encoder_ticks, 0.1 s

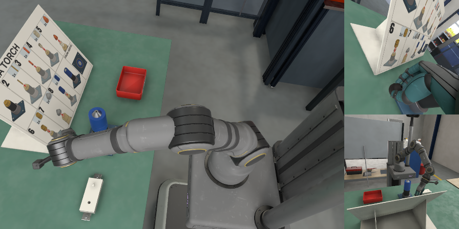R joints -30 42 -24 87 -27 51 98, 562 5 59, 0 0 -100, 35 -94 0, 14, tips 13 24 104, 18 51 105, 3 50 105. Torso joints 565. Base. Camera 304 345 815, -5 -57 -82, -99 -9 12
1710,2530,1776,3035,1742,2625,3168,14,13,24,104,18,51,105,3,50,105,565,0,0,2048

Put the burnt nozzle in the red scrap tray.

1799,2497,1757,3022,1755,2624,3084,0,14,35,102,17,45,103,3,46,103,565,0,0,2048
